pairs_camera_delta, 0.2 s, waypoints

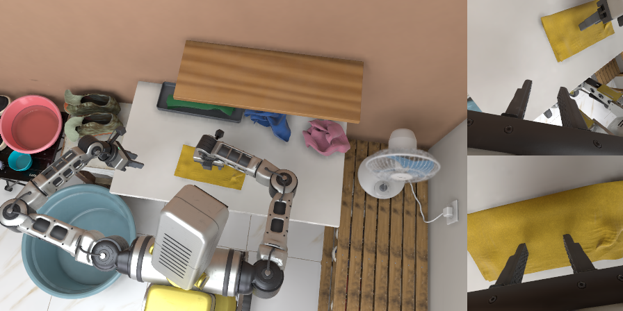R -83 37 1587, 2 33 94, 98 20 -9, 55. L -346 20 1484, 50 23 83, 58 63 -52, 41. Base. Camera 2320, -2 -33 -94

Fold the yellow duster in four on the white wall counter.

R: position x=+0 y=+6 z=+18 rotation rx=+0.1 ry=+0.2 rz=+0.7 | base forward=+0 left=+0 turn_left=+0.0
